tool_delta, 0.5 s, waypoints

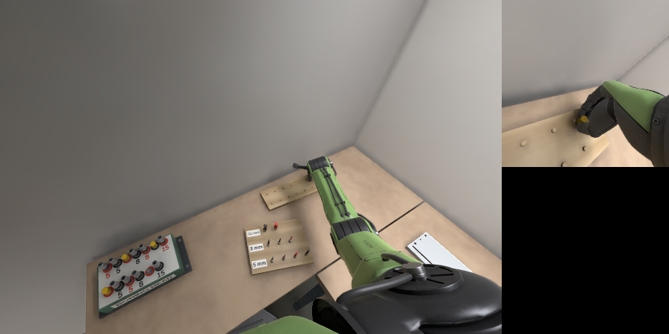R 279 719 568, 1 100 2, 44 -3 90, 11, tips 15 33 125, 24 58 126, 7 60 126, -10 40 66. Base. Head -17 49. Camera 755, 0 75 66, 100 0 0

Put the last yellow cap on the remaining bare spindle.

R500501491499500501489t502520492i498491496m499491495r500500495 B500500500 E501500
